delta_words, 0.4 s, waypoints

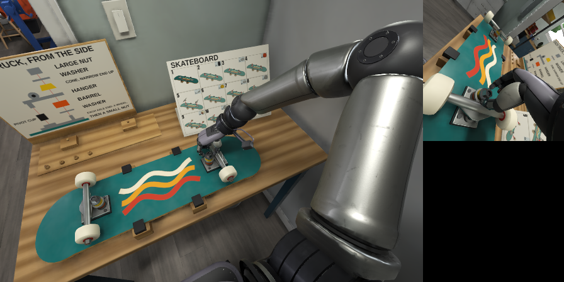R -10 512 350, 0 100 0, -99 0 -11, 15, tips 13 20 105, 13 59 106, 5 36 62, -8 33 55. Base. Head -25 52. Camera 637, 0 79 62, 100 0 0

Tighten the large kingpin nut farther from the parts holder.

R down 1 cw 1 close 10t500506500i501491500m500500500r500500500
